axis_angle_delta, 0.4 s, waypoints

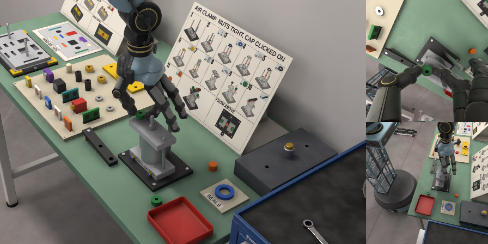R 624 -140 153, 0 0 -100, 54 -84 0, 21, tips 0 -23 174, 30 105 171, 0 21 177, -30 106 171. Base. Camera -7 -1116 981, 50 63 -60, 80 -60 4

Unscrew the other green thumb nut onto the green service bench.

position: 0.0 0.0 0.0; rotation: 0.00 0.00 1.00 37.1; gripper: 0.6; thumb: 0.0 1.5 -0.6; index: 0.0 -0.9 0.5; middle: 0.0 -2.6 -1.1; ring: 0.0 -0.7 0.4
base: 0.0 0.0 0.0
